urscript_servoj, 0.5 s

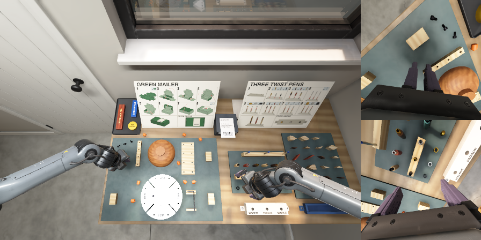R joints 20 66 -71 119 -55 -42 3, 219 -299 990, 0 0 -100, -86 -51 0, 94. L joints 33 55 -80 98 -47 -31 -22, 328 283 934, 5 -7 -100, 68 -73 9, 20. Torso joints 786. Base. Head 0 69. Camera 216 0 1813, 36 0 -93, 0 -100 0
servoj([0.3479, 1.1554, -1.2361, 2.0794, -0.9550, -0.7360, 0.0548]) # right
rq_move(0) # right
servoj([0.5779, 0.9582, -1.3892, 1.7022, -0.8249, -0.5428, -0.3804]) # left
rq_move(201) # left
set_torso([0.786])
set_base([0.000, 0.000, 0.0000])
set_head([0.0009, 1.1998])

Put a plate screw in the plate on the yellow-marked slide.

servoj([0.3488, 1.1568, -1.2354, 2.0826, -0.9585, -0.7358, 0.0583]) # right
servoj([0.5112, 0.9476, -1.1954, 1.5174, -0.8461, -0.4304, 0.3317]) # left
set_torso([0.785])
